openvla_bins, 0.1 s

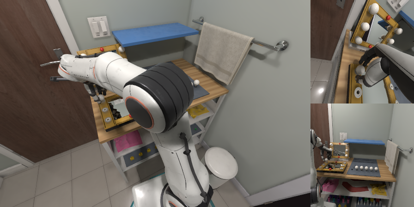R -324 -41 746, 2 72 70, -3 -70 72, 50, tips 21 31 177, 33 102 178, 9 102 178, -14 57 94, -31 56 84. Base. Head -20 45. Camera 584, 0 -71 -71

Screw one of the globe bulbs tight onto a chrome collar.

128 129 128 128 113 112 93 128 128 128 128 128 128 128 128 128 128 128 128 128 128 128 128 128 128 128 128
